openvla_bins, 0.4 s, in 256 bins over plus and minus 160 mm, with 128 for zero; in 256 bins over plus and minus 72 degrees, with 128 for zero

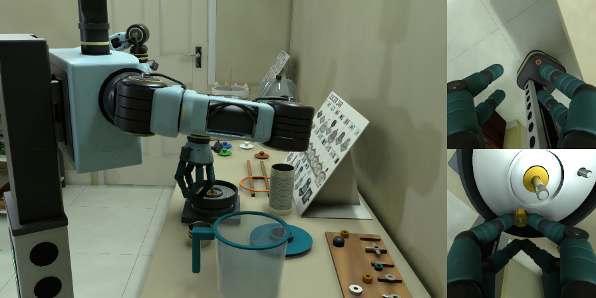R -78 111 1121, -12 97 19, 77 21 -60, 13, tips 18 -15 130, 19 14 131, -19 5 130, -19 -6 130. L -278 -156 1464, -2 95 30, 85 18 -50, 42, tips 18 29 131, 19 -29 131, -19 -29 131, -19 29 131. Base. Camera 521, 2 -95 -31

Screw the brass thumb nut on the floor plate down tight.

126 127 130 128 147 134 0 128 130 127 128 124 126 128 125 125 128 131 126 128 128 128 128 128 128 97 128 128 128 128 128 128 128 128 128 128 128 128 128 128 128
